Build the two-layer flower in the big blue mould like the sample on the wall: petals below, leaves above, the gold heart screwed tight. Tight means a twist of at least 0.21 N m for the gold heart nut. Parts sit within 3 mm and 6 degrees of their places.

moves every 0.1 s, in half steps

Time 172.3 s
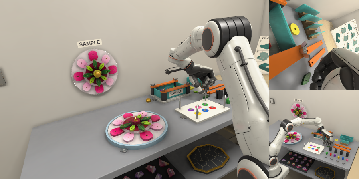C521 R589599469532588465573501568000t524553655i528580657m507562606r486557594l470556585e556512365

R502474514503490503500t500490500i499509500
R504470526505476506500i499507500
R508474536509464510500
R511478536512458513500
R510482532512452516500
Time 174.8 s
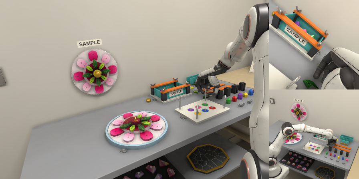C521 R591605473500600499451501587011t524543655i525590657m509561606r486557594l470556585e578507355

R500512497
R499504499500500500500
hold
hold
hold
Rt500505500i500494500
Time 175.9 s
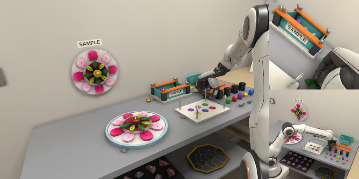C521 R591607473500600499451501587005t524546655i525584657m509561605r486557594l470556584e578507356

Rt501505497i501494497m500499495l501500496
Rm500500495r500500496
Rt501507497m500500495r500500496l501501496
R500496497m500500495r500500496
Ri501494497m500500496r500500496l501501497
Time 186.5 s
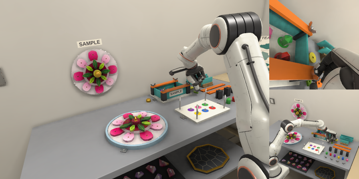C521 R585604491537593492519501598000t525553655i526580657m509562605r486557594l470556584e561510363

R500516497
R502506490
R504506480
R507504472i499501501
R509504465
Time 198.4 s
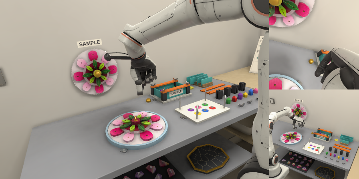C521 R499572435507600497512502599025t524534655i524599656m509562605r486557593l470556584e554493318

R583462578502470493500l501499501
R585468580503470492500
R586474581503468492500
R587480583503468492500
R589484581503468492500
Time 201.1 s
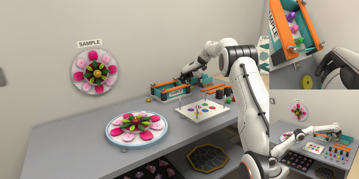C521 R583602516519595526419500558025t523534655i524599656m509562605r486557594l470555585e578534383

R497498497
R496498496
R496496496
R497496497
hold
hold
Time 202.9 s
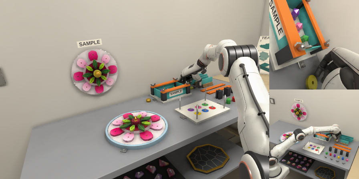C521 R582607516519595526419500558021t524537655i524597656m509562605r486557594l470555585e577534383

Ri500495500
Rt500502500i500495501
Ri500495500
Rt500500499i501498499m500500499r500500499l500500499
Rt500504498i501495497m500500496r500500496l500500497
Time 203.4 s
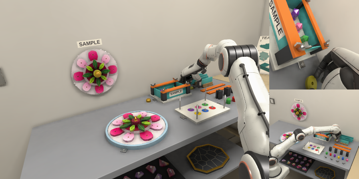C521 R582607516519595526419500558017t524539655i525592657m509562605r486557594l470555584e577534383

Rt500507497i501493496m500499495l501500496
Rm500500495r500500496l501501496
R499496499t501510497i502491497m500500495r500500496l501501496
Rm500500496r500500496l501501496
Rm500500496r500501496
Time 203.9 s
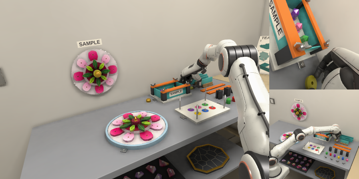C521 R582607516519595526419500558016t525539655i525592657m509562597r486557587l471556578e577534383

Ri501490496m500500496r500501496l500501497
hold
R499494496m500500496r499501496l500501497
R499480496
R497460497m500501497r499501497l500501498
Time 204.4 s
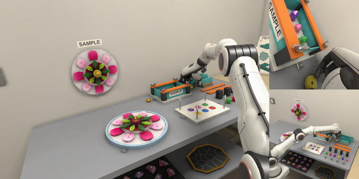C521 R582604516519595526419500558016t525539655i524592657m509562591r486558582l470558574e577533383

R492430491
R485406484m500502498r500502498l499501499
R475390469
R464394457
R451402445r499502499
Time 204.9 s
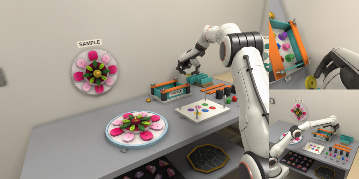C521 R576579509519595527419500558017t525539655i524592657m509564589r486560580l468559573e574524376

R441416434
R433428425
R429440421
R423452416497500500500
R421462412
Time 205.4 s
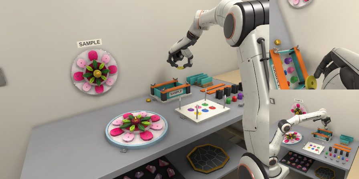C521 R557562488519594527419500559017t525539655i524592657m509564589r485561579l468559573e566505354

R420472411
R419480409
R417488408
R417494408
R419500409
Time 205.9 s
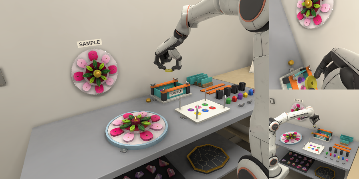C521 R534558463520594527419500559017t525539655i524592657m509564589r485561579l468559573e560495329

R419506409
R420510411
R420516411
R423522414
R423526414
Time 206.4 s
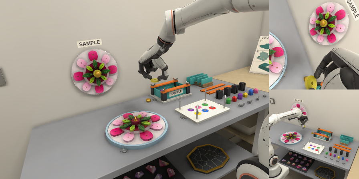C521 R513563438520594526419501559017t525539655i524592657m509564589r485561579l468559573e561493309

R423532414
R425540417
R427550418
R432556424
R441566434
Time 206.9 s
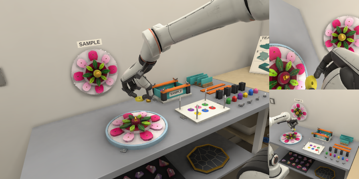C521 R493576416521594526419501559017t525539655i524592657m509564589r485561579l468559573e567493300

R455570449
R472562469
R489546485
R499522496
hold
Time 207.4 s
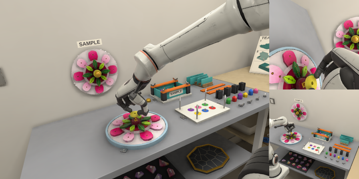C521 R488588409520594526419501559017t525539655i524592657m509564589r485561579l468559573e568493301

hold
hold
hold
hold
R503500503
hold
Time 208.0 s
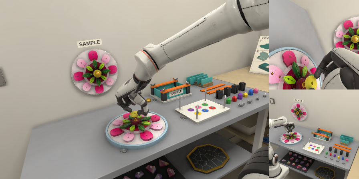C521 R488588410520595526419501559017t525539655i524592657m509564589r485561579l468559573e567493301

R504500502
hold
hold
R499506499
R499512499
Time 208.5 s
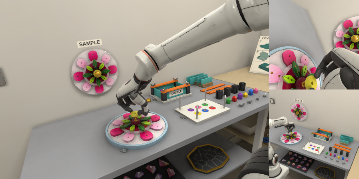C521 R488589410520595526419501559017t525539655i524592657m509564589r485561579l468559573e567493302

R501514499
R501512499
R500512500
R500514500
R503514500
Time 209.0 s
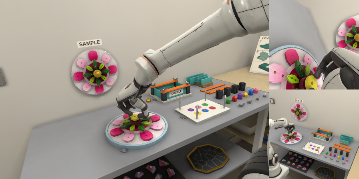C521 R488593410520595526419501559017t525539655i524592657m509564589r485561579l468559573e566493303

R503512500
R501506499
R501502499
hold
hold
Rt500505499i501495498
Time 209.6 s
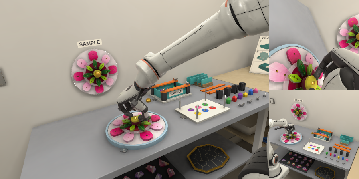C521 R488595410520595526419501559017t525539655i524592657m509564589r485561579l468559573e566493303

Rt501500500i500499500
Rt500499500i500501500
Rt500498500i500502500
Rt499497500i499503500
Ri499504500m500498507r500499502l500500503
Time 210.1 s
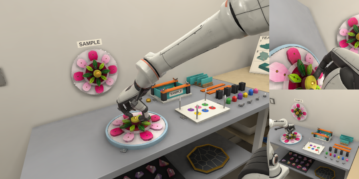C521 R488595410520595526419501559021t524537655i524594657m509564589r485561579l468559573e566493303

Rm500497510r500497509l501497507
Rt500500499m500499512r500498506l501498505
Rm500500509r501496506l502498507
Rr501497505l501499506
R500498500m499500503l501498504
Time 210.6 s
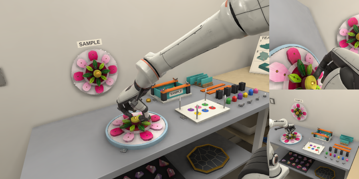C521 R488595410520595526419501559021t524536654i524597657m509562603r486556589l469556582e566493303

R500496500r500500503l501500502
R503492506m500500501r500501502l501500501
R508484515i500500499m500500501
R512480535499500501500r499501502
R519482561497500503500
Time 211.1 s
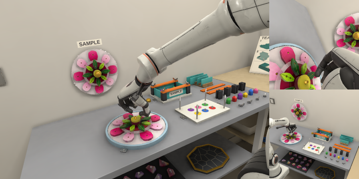C521 R489591415519595525419501558021t524536654i524597656m509561605r486556593l470555584e565493304

R525486585497500503500
R531492598497502503500
R534498604497502503500
R534502607497500503500
R534506607498500504500
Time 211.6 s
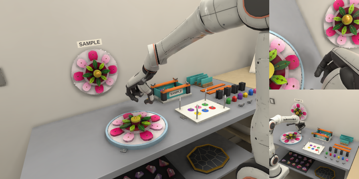C521 R497591443517597520419502559021t524536654i524597656m509562605r486557593l470555584e555494322

R532510605498502504500
R533512602498502504500
R533516602498502504500
R531520598
R528524588500500503500
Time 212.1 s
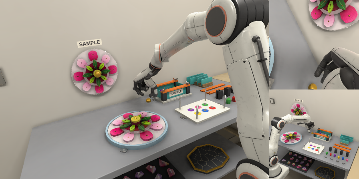C521 R505596471514598516420501560021t524536654i524597656m509562605r486557593l470555584e551501346

R520524568500500503500
R513524542
R506516519
R501506504
hold
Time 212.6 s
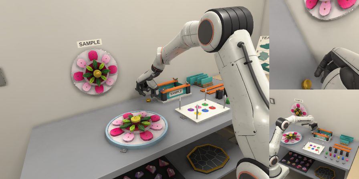C521 R507601480513598516420501560021t524536654i524597656m509562605r486557593l470555584e550507357

R500498497
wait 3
R500498497
hold
R500498497
hold
hold
R500508497
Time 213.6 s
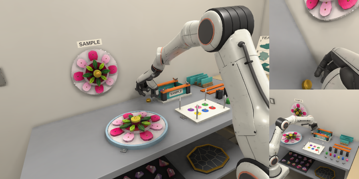C521 R507601479513598516420500560021t524536654i524597656m509562605r486557593l470555584e550506356

R500520494
R502526496
R501522499
R501518499
R501512499
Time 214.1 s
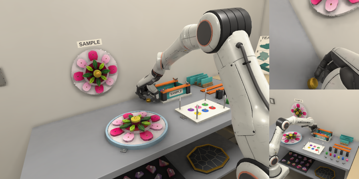C521 R507607479513598516420501560021t524536654i524597656m509562605r486557593l470555584e550507358

hold
R500500497
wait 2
Rt500503500i500498500
Rt500505500i501495500
hold
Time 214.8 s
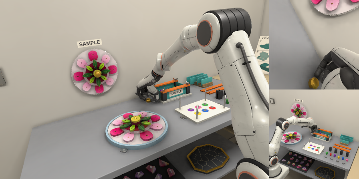C521 R507608479513598516420501560018t524539654i524595656m509562605r486557593l470555584e550507358

Ri501495500
Rt500502500i500495500
Ri500495500
Rt500502500i500499500
Rt500500499i500499499
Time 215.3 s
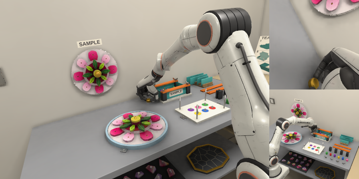C521 R507608479513598516420501560012t524542655i525590657m509561605r486557593l470555584e550507358

Rt500502499i501496498m500500497r500501497l500500497
Rt500505498i501493497m500500495r500500496l501500496
Rr500500496l501501496
Rt501508498i501493498m500500495r500500496l501501496
Rm500500496r500501496l501501496
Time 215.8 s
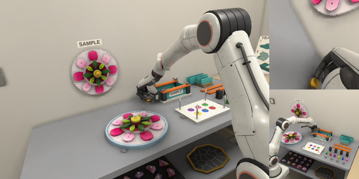C521 R507608479513598516420501560011t524542654i525588656m509561600r486557589l470556580e550507358

Rm500500496r500501496
Rm500500496r500501496l500501497
R501496499m500500496r500501496l500501497
R500482494m500500496r500501496l500501497
R496466487m500501496l500501497
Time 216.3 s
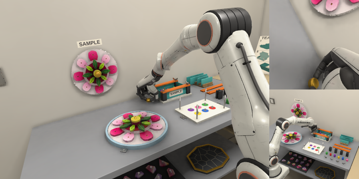C521 R507607479513598516420501560011t525543655i525588656m509562594r486558583l469558575e550507357

R489450464r499502498
R484444437
R478444415m500502498r499502499l500501499
R473452401
R469462393
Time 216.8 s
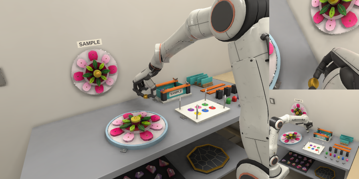C521 R502593461512598517420500560012t525543655i525588656m509564589r485560580l469560572e552498339

R468470389
R468478389
R468482389
R469486388
R469490388
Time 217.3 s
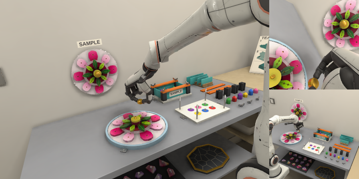C521 R493587431513598518420500560012t525543655i525588656m509564589r485560580l469560572e558493314

R470496395
R474504408
R481510431
R488514457
R494510481
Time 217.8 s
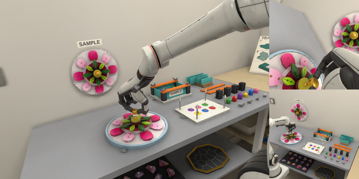C521 R488588409513598517420500560012t525543655i525588656m509564589r485560580l469560572e566493302

hold
hold
hold
hold
hold
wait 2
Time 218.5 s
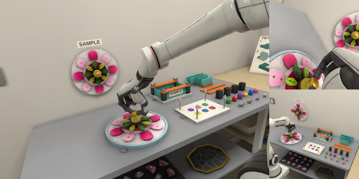C521 R487589409513598516420501560012t525543655i525588656m509564589r485560580l469560572e566493302

R501506501
R503512503
R501512501
R501508499
R501506499
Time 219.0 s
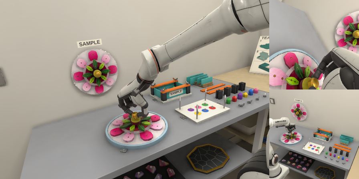C521 R487591409513598516420501560012t525543655i525588656m509564589r485560580l469560572e566493303

R503506500
R503504500
R501504499500502500500
R501502499500516500500
R501502499500528500500
